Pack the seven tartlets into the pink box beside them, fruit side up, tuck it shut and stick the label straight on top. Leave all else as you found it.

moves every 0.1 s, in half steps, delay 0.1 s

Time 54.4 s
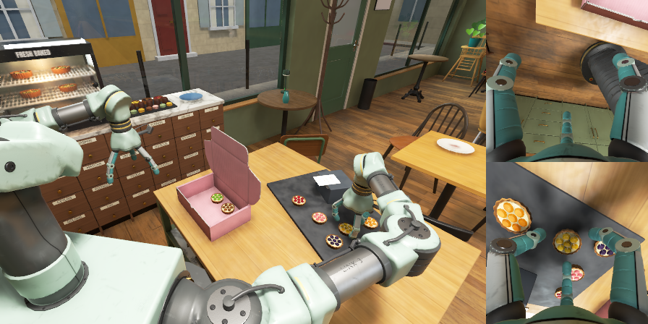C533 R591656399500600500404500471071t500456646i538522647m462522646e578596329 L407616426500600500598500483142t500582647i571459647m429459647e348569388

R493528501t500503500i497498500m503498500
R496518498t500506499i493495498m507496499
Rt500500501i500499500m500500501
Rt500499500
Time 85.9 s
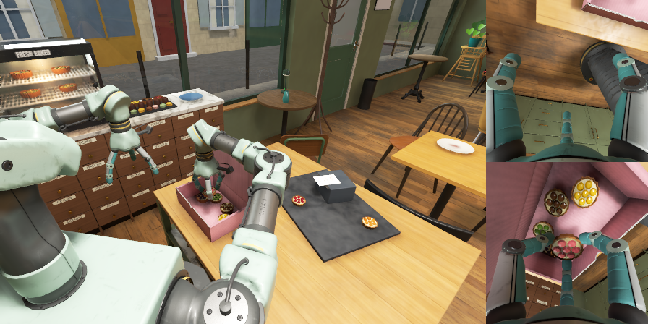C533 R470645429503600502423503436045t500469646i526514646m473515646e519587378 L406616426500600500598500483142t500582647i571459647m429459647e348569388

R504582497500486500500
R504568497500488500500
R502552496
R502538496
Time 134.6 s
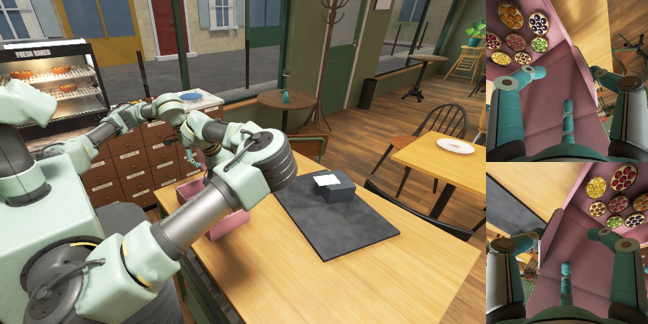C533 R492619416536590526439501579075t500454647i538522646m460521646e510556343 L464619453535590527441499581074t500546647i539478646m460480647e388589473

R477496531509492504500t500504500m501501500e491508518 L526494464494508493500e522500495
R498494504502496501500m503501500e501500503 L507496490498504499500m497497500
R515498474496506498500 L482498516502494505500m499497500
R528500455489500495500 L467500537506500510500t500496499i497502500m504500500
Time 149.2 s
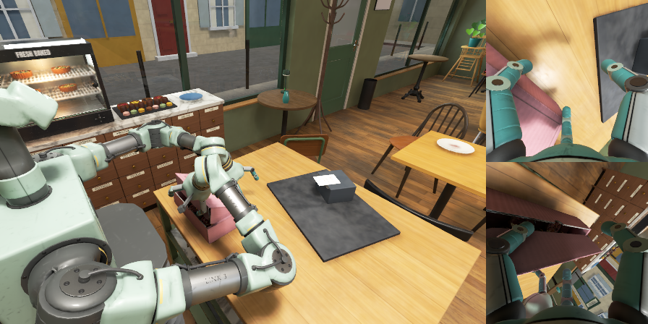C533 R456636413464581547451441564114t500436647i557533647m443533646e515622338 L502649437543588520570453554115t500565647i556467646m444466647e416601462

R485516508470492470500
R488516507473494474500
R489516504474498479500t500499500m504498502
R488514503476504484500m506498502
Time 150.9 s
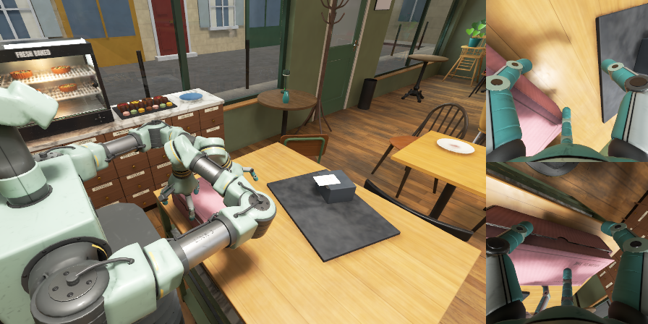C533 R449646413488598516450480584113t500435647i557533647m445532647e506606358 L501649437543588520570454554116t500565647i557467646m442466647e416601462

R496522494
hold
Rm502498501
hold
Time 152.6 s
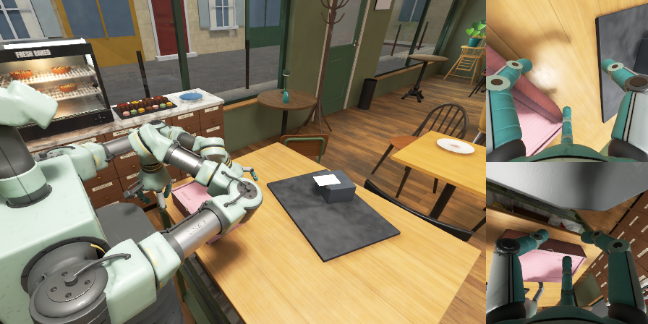C533 R433629400488598516450481584050t500461647i527516647m475515647e498601367 L501649437543588520570454554116t500565647i557467646m443467647e417601462

Rt500513500i490494500m505497500
Rt500513500i495497500m505497500 B501497497
Rt500507499i498499499m502498499 B503486488
Rt500508497i489494495m512493495 B505471474
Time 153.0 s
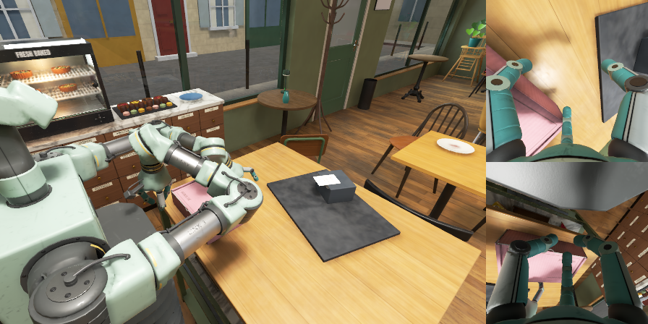C533 R433630400489598515451481585027t500477647i518510647m483510647e499601366 L502649436543588520570454554116t500565647i557467646m443467647e417601461

Rt500503500i498499500m501499500 B507456462
Rt500506498i493496497m507496497 B508447453
Rt500512495i488493493m512493493 B509444451
Rt500500501i503501501m497502501 B508448454
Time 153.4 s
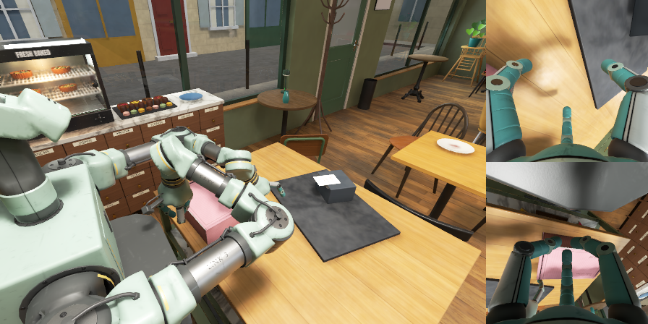C533 R456630381490598517461480590013t500483645i512507644m489506645e514601344 L528649409544588515576454545116t500565647i557467646m443467647e443601447

B507458463
B504473476
Ri504503502 B502489490
Rm498501501
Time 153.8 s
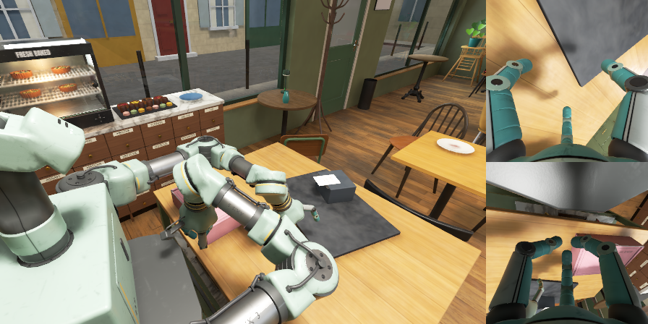C533 R471629363491598518469480593019t500482647i515508646m485508646e527600319 L546649385546588511580454538116t500565647i557467646m443467647e468601429

hold
hold
hold
hold
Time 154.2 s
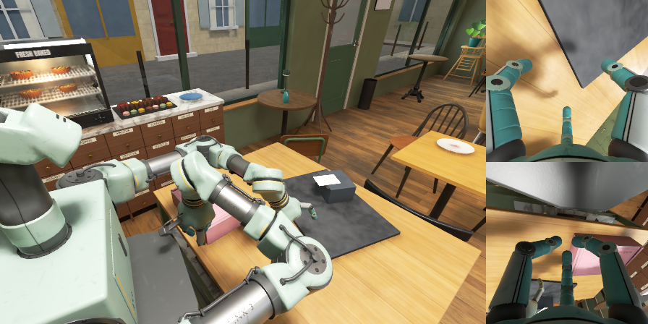C533 R470630366492598518469481593020t500482647i515509646m485509647e527601319 L545649388546588511580454538116t500565647i557467646m443467647e468601429

hold
hold
hold
hold
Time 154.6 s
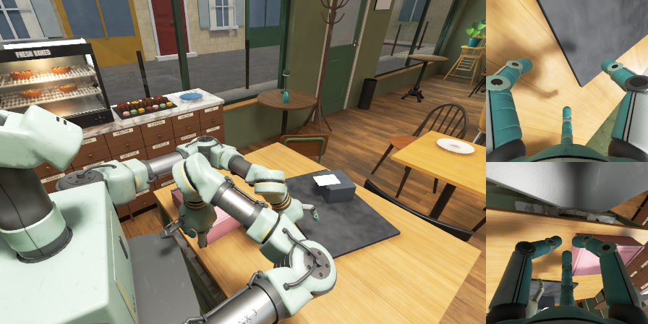C533 R471630365492598518469480593020t500482647i515509646m485509647e527601319 L545649387546588511580454538116t500565647i557467646m443467647e468601429

hold
L502496501i498501500
L508494521t500492500i491505500m508504500
L517492548t500489500i489506500m510506500
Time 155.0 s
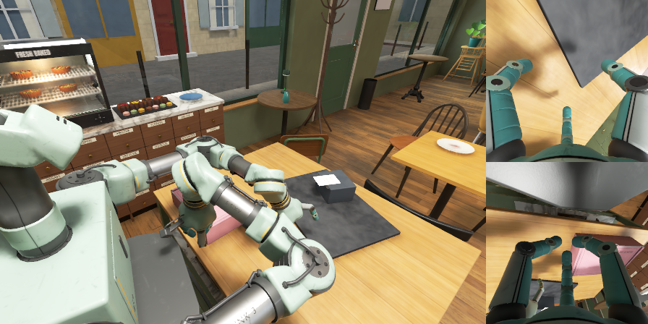C533 R471630365492598518469481593020t500482647i515509646m485509647e527601319 L545649388546588511580454538112t500564647i555469646m444468647e467601429

L528490577503502495500t500490500i489506501m510506500
L534490593505506489500t500494500i489506501m510506500
L536490601511510481500t500496500i489506500m510506500
L538490602514514476500t500496500i490506500m510506500
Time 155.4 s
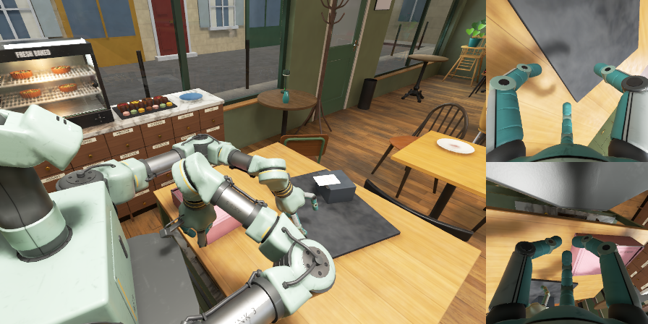C533 R471630365492598518469481593020t500482647i515509646m485509647e527601319 L551648402549586511579450536088t500554647i543475647m455474647e464601433

L535490594517518473500t500494500i490506500m510506500
L531492585516518470500t500492500i489506500m510506500
L527492579517518468500t500489500i489506500m511506500
L525492578516516470500t500488500i495503500m510506500
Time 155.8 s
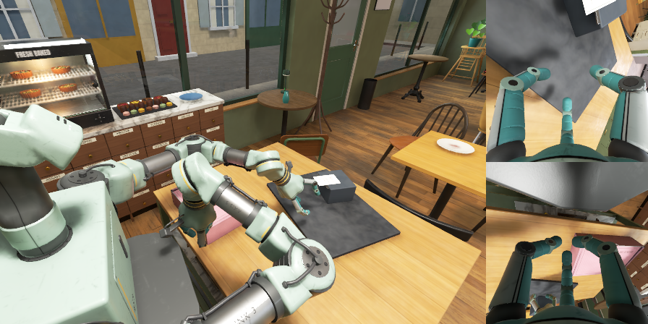C533 R471630365492598518469481593020t500482647i515509646m485509647e527601319 L557646419565575513572434522064t500546647i531482647m467481647e456605438

L527486588513512477500t500488500i495503500m505503500
L529482593509508485500t500488500m504502500
L535490585t500496499i493504498m506504498
L537500566t500488495i482511492m519511492
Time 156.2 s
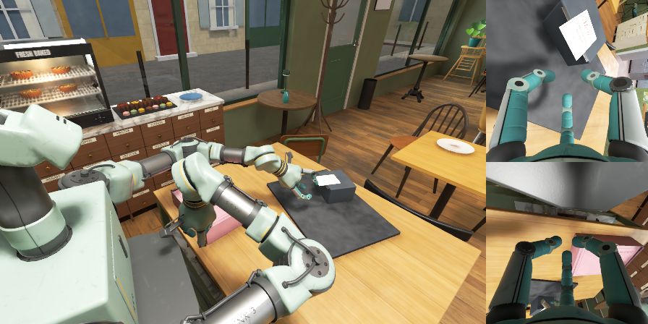C533 R470630365492598518469481593020t500482647i515509646m485509647e527601319 L563644436575565513564424511044t500532647i525486647m474485647e450609440

L529504538t500497499i496502499m504502499
L515500516t500489497i491505496m509505496
Lt500502503i510494504m490494504
hold
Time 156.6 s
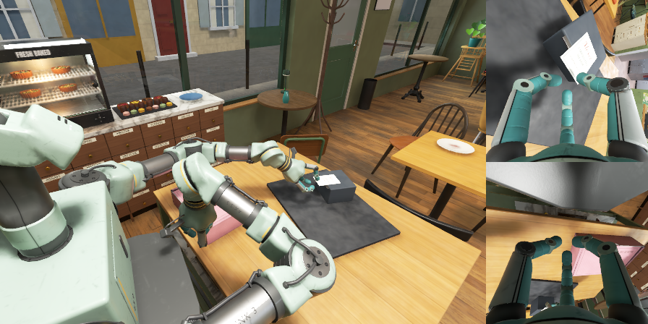C533 R471630365492598518469481593020t500482647i515509646m485509647e527601319 L568645443575565513564424511023t500523644i515491643m485491643e453609439

hold
hold
Lt500501500
L501498498t500495500i497502500m504502500
L510502507i496502500
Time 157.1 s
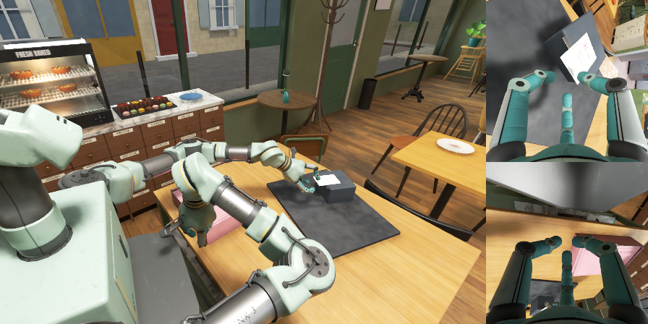C533 R471630365492598518469481593020t500482647i515509646m485509647e527601319 L568645443575564513563423511039t500528647i524486647m476486647e453609439

L521504516t500495500i496502500
L530502516t500494500i496502500m504502500
L531498510t500495500i496502500m504502500
L522494501t500495500i496503500m504502500
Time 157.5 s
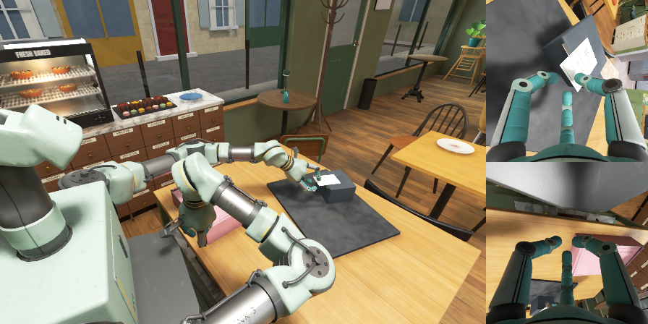C533 R471630365492598518469481593020t500482647i515509646m485509647e527601319 L571646446575565513564424511029t500521647i520488647m480488647e456609437

L509492500t500495500i496503500m504503500
Lt500495500i496503500m504503500
L497494496t500495500i496502500m504503500
L497494496t500494500i495502500m505502500
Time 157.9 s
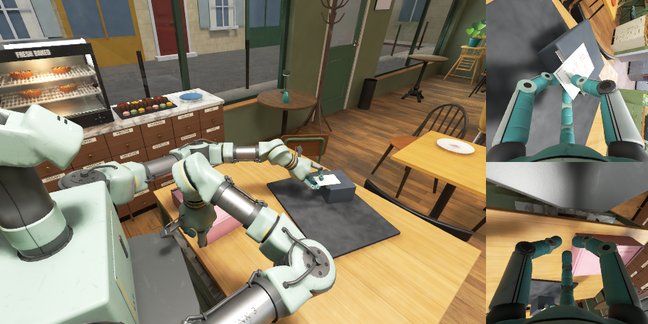C533 R471630365492598518469481593020t500482647i515509646m485509647e527601319 L574646447575564513563423511016t500514647i515492647m485492647e459609435

Lt500494500i495502500m505502500
L497494496t500499500i495503500m505502500
L497494496t500498499i499501499m501501499
Lt500492496i492505495m508505495
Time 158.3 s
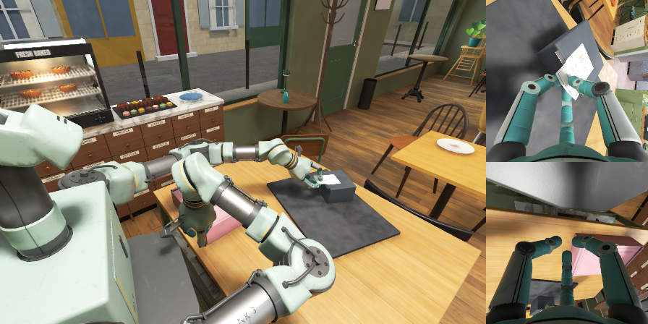C533 R471630365492598518469481593020t500482647i515509646m485509647e527601319 L574645447575564513563423511009t500511648i512493648m489493647e459608435

Lt500485492i485508490m514509490
L498494495t500482490i481511487m518511488
L495494496t500486492i487508491m514509491
L497488496t500488493i490507493m510507493
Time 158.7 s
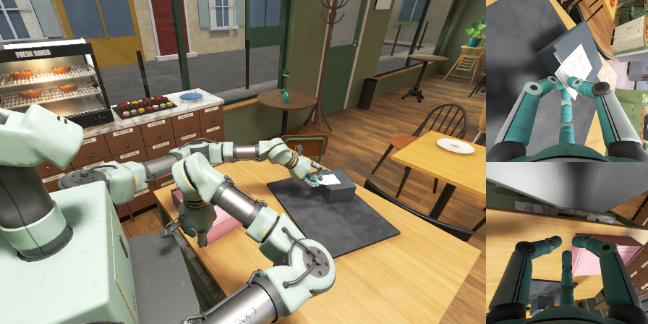C533 R471630365492598518469481593020t500482647i515509646m485509647e527601319 L575644447576564513563423511000t500509646i506495644m494495644e459608435

L497480496t500487493m510507493
L500472496i488507492m511507492
L502466496t500486492i487508491m513508491
L506462496
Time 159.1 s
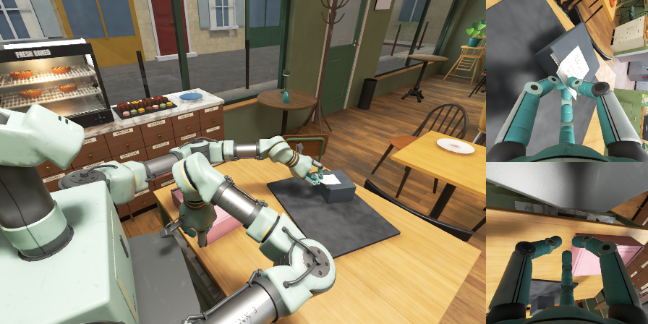C533 R471630365492598518469481593020t500482647i515509646m485509647e527601319 L575642447575564513563423511000t500508646i506496644m494496644e460607435

L512460499t500485491i486509490m514509490
L518454500
L520450500
L518438500
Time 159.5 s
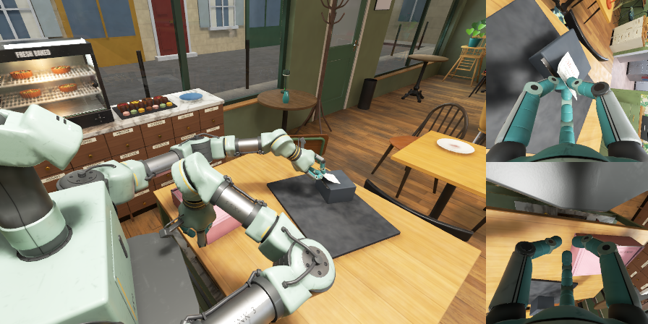C533 R470630365492598518469481593020t500482647i515509646m485509647e527601319 L577636447575564513564424511000t500508646i506496644m495496644e462603434

L512432499
L504432497
L497444496
L495462496
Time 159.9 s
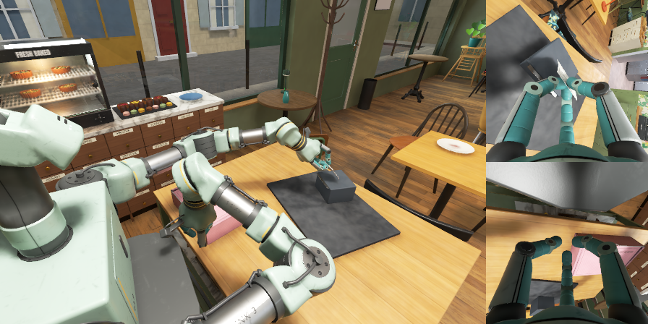C533 R471630365492598518469481593020t500482647i515509646m485509647e527601319 L580625448575564513564424511000t500508646i506496644m495496644e466596432

L497478496
hold
hold
hold
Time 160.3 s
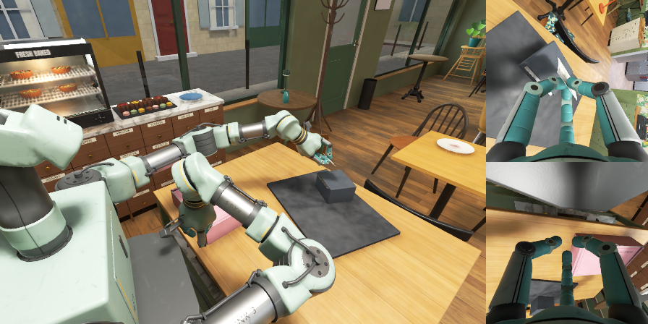C533 R471630365492598518469481593020t500482647i515509646m485509647e527601319 L580620448575564513564424511000t500508646i506496644m495496644e466593432

B500499503
B499498511
B497496523
B496493536
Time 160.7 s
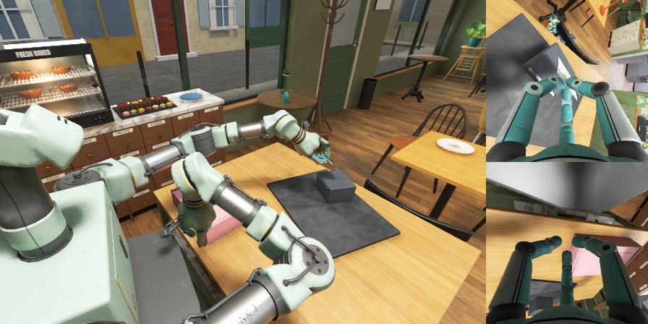C533 R470630366491598517467481592020t500482647i515509646m485509647e527601320 L577620450575565515563424512000t500508646i506496644m495496644e464593432

B495490548
B493488558
B492487565
B492486572
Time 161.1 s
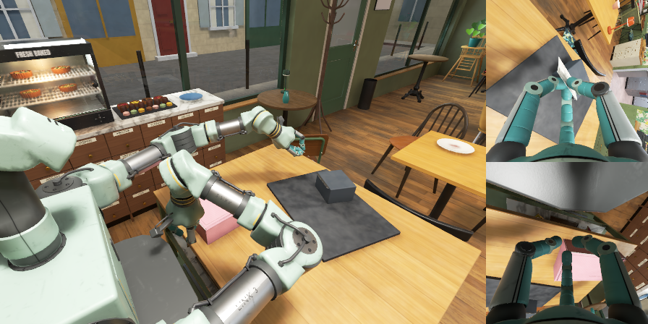C533 R459630367489598516452481586020t500482647i515509646m485509647e523601333 L550620469571564528560424523000t500508646i506496644m495496644e441593431

B492485577
B492484579
B492484579
B492485577
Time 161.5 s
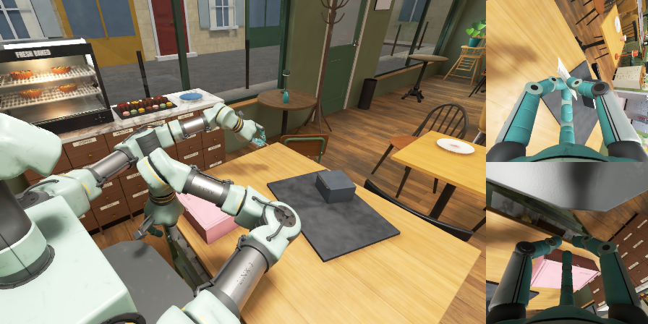C533 R445630367485598513434481572020t500482647i515509646m485509647e515601348 L510620487563564543554423536000t500508646i506496644m495496644e413593425

B492486574
B493487568
B494488560
B495490550
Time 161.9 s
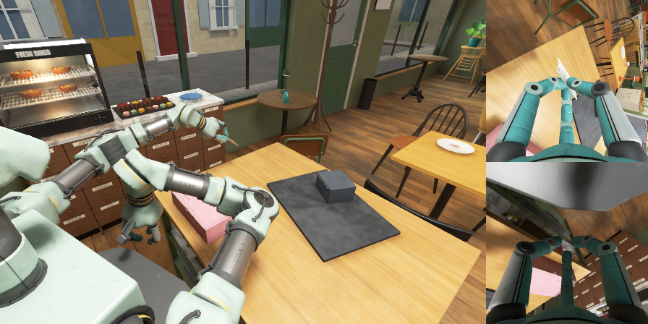C533 R433630364483598510422481559020t500482647i515509646m485509647e508601357 L476620494555564554546423545000t500508646i506496644m495496644e394593417

B495492539
B496494528
B498497515
hold
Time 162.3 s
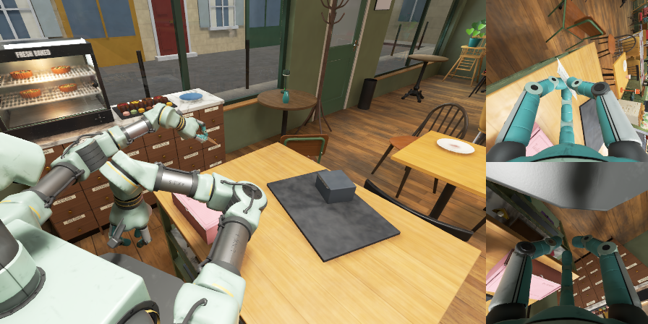C533 R428630361482598508416481551020t500482647i515509646m485509647e501601363 L457620495549564559541423549000t500508646i506496644m495496644e381593409

hold
hold
hold
hold
